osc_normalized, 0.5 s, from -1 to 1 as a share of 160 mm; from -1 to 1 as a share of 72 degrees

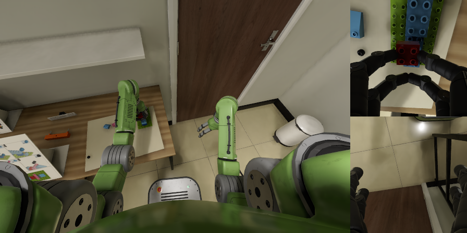R 388 -246 102, 0 0 -100, 0 100 0, 126, tips 18 -74 147, 18 74 147, -18 74 147, -18 -74 147. L 533 172 91, 0 0 -100, 24 -97 -1, 24, tips 18 18 145, 18 -22 146, -18 -5 140, -18 5 140. Base. Camera 101 -6 782, 52 -5 -86, -9 -100 0

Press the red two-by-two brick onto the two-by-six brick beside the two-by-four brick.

[-0.002, -0.001, 0.001, 0.000, 0.000, 0.000, -1.00, 0.000, 0.000, 0.000, 0.000, 0.000, 0.000, 0.000, 0.000, 0.000, 0.000, 0.000, 0.000, 0.033, -0.045, -0.039, -0.001, 0.001, -0.032, 0.84, 0.000, 0.000, 0.000, 0.000, 0.000, 0.000, 0.000, 0.000, 0.000, 0.000, 0.000, 0.000, 0.000, 0.000, 0.000]
